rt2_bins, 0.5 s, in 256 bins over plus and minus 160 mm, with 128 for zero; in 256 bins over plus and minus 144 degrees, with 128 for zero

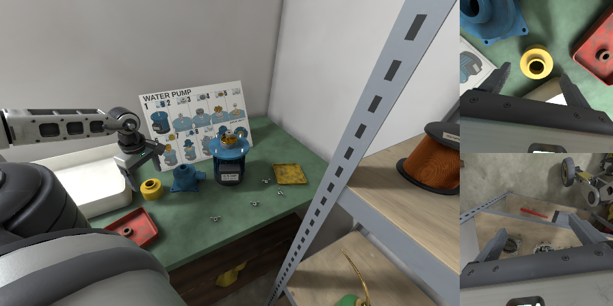R 13 -457 46, 0 0 -100, 0 100 0, 110. L 258 528 82, 0 0 -100, -98 -21 0, 88. Base. Head 39 39. Camera 106 54 520, 60 49 -63, 63 -78 0

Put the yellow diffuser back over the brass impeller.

0 128 128 128 128 128 128 0 127 127 89 128 128 128 51 128 128 128 128 128
